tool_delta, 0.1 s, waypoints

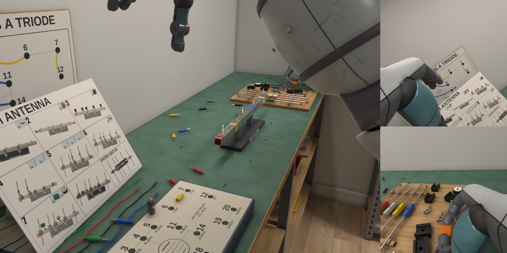R 545 453 1753, -29 80 -52, -88 -1 47, 8, tips 25 37 133, 27 76 136, 9 54 82. L -71 44 607, -34 91 25, 72 42 -54, 119, tips 21 14 152, 30 -130 154, 6 -130 154. Base. Camera 498, 0 37 93, 100 0 0

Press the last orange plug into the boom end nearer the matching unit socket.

R521509494500503500492t501505498i501493497m500500497 L500500501500500500500t500500500 B500500500
